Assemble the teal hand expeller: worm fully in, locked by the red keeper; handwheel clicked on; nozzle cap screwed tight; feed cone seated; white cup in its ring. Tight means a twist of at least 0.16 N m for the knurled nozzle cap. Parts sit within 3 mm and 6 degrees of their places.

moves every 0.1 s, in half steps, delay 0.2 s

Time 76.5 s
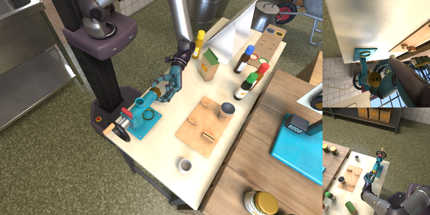C558 R499630350422493437547560435042t514518624i524575625m506574625r490540558l479540552e505550456

R498494501411500387500t505523495i499490499m500490498l500501499
R496494501411500387500r500502499
R496494501411500387500t505524494i498490498
R496496501411498387500t505523495
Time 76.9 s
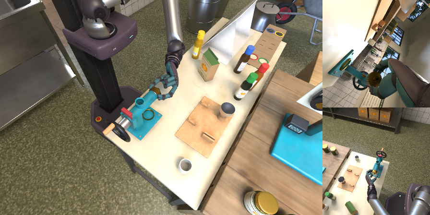C558 R499630350425513436562483424042t514518624i524575625m506575625r490541557l478542551e506579478

R496498501411500387500
R494500502414500388500
R496500501432500411500e496594480
R498502501459500445500
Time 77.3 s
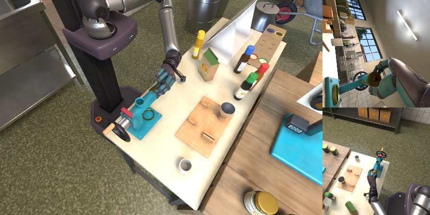C558 R498629351440524424520412457042t515517625i523575625m506574625r490543556l478542551e503607483

Rt504526494r499501500
R499500498
hold
Rt505524494
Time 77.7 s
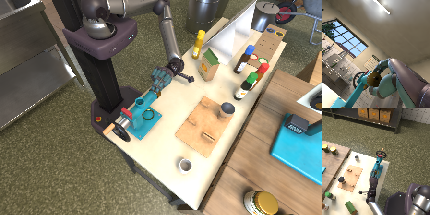C558 R498630351446523419498404474042t514518624i523575625m506574625r490543556l478542551e503613481

Rt504517497i500493499m500493498
R499500498501502502500t501505500i500498500m500498500
R501500497503500503500t500499500i500501500m500501500
Rt500497500i499504500m500504500
R499500498508500510500t500495500i500506500m500506500
R499500498528502536500t501494500i500506500m500507500r500500503l500499501
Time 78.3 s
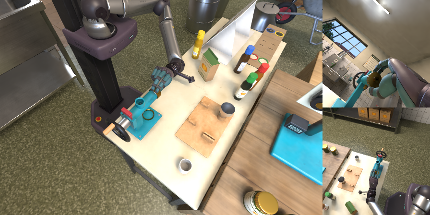C558 R499630350446524419499404473048t513514625i523577625m506577625r490543556l478542551e503613481

R499500498551502568500t501497500r500498506l501498505
R501500497568500589500m500502500r501496505l500499504
R501500497576500599500t501501500r500498505l501499506
R501502497578500602500r500499504e513356488
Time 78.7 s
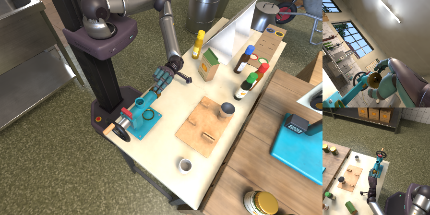C558 R499630350437524426527417451057t514510625i523582625m506583625r490541561l478540554e504604482

R499502496578500602500l501499504
R499504496578498602500r500500502l500500502
R499504498580498602500l500500501
R499504498580498602500
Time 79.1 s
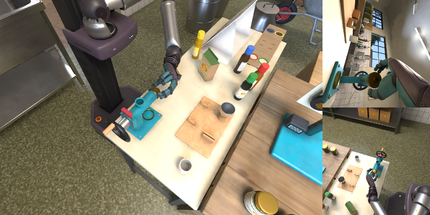C558 R499630350425514435561475425056t515511625i523582625m506583625r490540565l479539559e506579478

R499504498580500602500
R497502499578500602500
R497502499578500602500
R496502501580500602500
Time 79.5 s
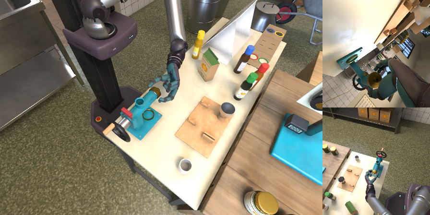C558 R499630350422496438554547430056t515511625i523582625m506583625r490540566l479539559e506552458

R496502501580500602500
R494500502580500602500
R494500502580500602500t500507500i500493500m501493500
R493502503580500603500t500503500i500498500m500498500
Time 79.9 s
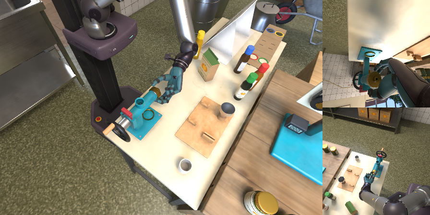C558 R499630350430480432509593464056t515511625i523582625m506583625r490540566l479539559e504542436

R492502501575502595500t501514498i500493500m500494499r500500498l500500498
R494502500550502566500t500504500i501500500m500495500r500500501l500500501
R496500500527502534500t500499500i500501500r500500501l500500501
Rt500508499i500496500m500497500r500501500l501500500
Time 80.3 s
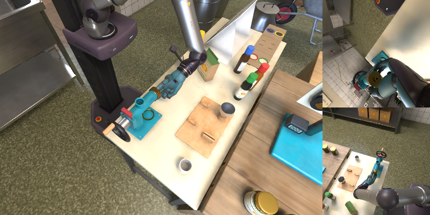C558 R499630350442476422457590504045t516518624i524578625m506577625r490540565l479539559e507547423

R497498499496500495500t501522495i499489498m500492497r500500497l501500497
R499498498470500463500t502532491i499484497m500487495
R501498497446500429500m500487496r500500497l500500497
R501498497428498406500t502532491i498484497m500485496r500500497
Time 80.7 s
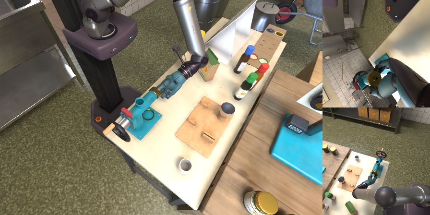C558 R499630350440476424462593500042t515519624i524576625m506576624r490540563l479539557e507547423

R501498497422498398500t503532491r500500497l501500498
R501496497421498396500r500500497l501501498
R501496497421500396500t504530491i498486497m499487496r500500497l500501498
R501496497421500396500t504528492i498488498m499488497l500500498
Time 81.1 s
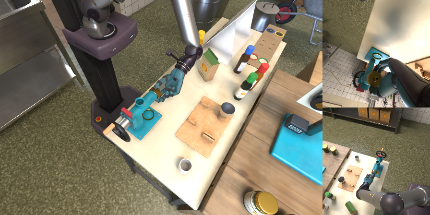C558 R499630350429481432512592462041t514519624i525575625m507575625r490540560l479540555e504542436

R501496497421500396500t504526493m500489497r500501498l500500498
R501494497419498395500t504525494i498489499m500490498r500501498l500501498
R499494498419498395500
R497494499419498395500t504525494i498490498m500491498r499501499
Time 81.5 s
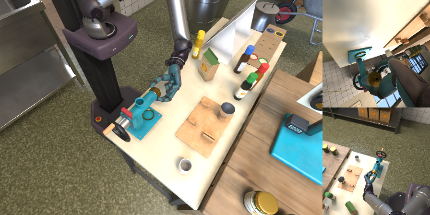C558 R499630350422498438555544429042t515518624i524575625m506575625r490541558l479540552e505552458

R497494499419500395500t504524495i499491498l500501499
R497494499419500395500t504522495m500492498r500501499
R497496499419500395500r500502499
R496496501419500395500t503522495i498492499
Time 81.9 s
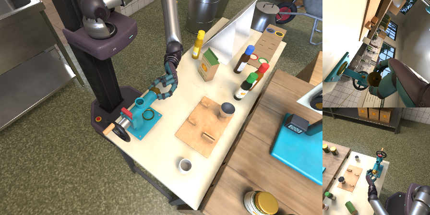C558 R498630350428517433557461428042t515518624i524575625m506575625r490542556l478542551e506579478

R496498501419500395500t503524495
R496498501420502397500t504526494i499491499m500492498
R496500501425502405500e497602477
R496500501447502433500
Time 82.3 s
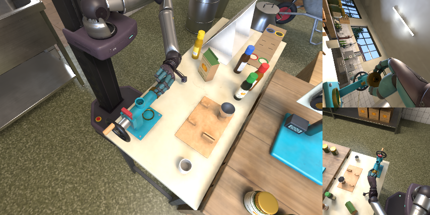C558 R498629350442524423516410460042t514517625i524574625m506574625r490543556l478542551e503605483

hold
Rt506524494i499493498
R499500498
hold
